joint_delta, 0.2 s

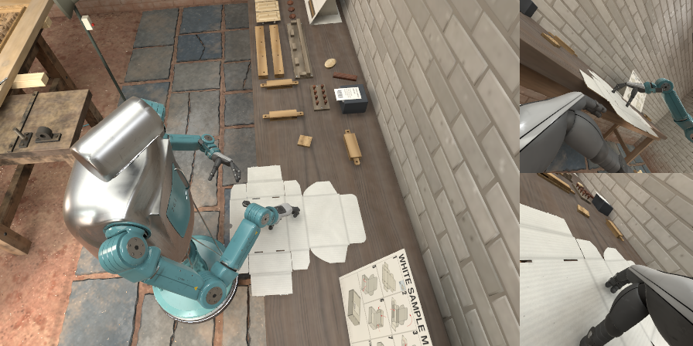R joints 38 12 -52 97 17 -72 26, 486 0 856, 2 1 -100, 87 50 2, 93, tips 15 -8 124, 21 101 126, 3 98 125. L joints -23 21 14 84 123 -76 -31, 247 232 825, -10 -99 -7, -100 10 -1, 96, tips 15 12 123, 21 -106 124, 4 -106 125. Torso joints 337. Base. Camera 443 -566 2058, -2 55 -83, 100 -5 -6

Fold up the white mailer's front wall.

R497500497487504506496499t500503501i500499500m502504501 L517444460460489499469500t500500500m500501500 B500500500
